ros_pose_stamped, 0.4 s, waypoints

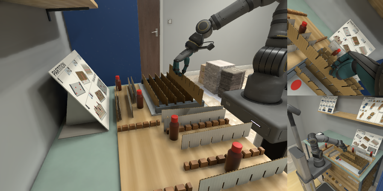R 367 -153 157, 1 3 -100, 100 4 1, 0, tips 13 33 104, 18 44 104, 3 44 103. Base. Camera 662 514 402, -15 -89 -44, -98 19 -5
pose: {position: {x: 0.3672, y: -0.1533, z: 0.1572}, orientation: {x: -0.694, y: -0.720, z: -0.011, w: 0.007}}
gripper: {position: 0.0000}
thumb: {thumb_x: 0.0128, thumb_y: 0.0332, thumb_z: 0.1041}
index: {index_x: 0.0176, index_y: 0.0441, index_z: 0.1038}
middle: {middle_x: 0.0027, middle_y: 0.0439, middle_z: 0.1034}
base: {forward: 0.0000, left: 0.0000, turn_left: 0.000}

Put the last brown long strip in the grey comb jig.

pose: {position: {x: 0.2994, y: -0.2710, z: 0.1328}, orientation: {x: -0.695, y: -0.719, z: -0.007, w: 0.007}}
thumb: {thumb_x: 0.0133, thumb_y: 0.0453, thumb_z: 0.0995}
index: {index_x: 0.0170, index_y: 0.0364, index_z: 0.1005}
middle: {middle_x: 0.0038, middle_y: 0.0398, middle_z: 0.1017}
base: {forward: 0.0001, left: 0.0001, turn_left: 0.000}
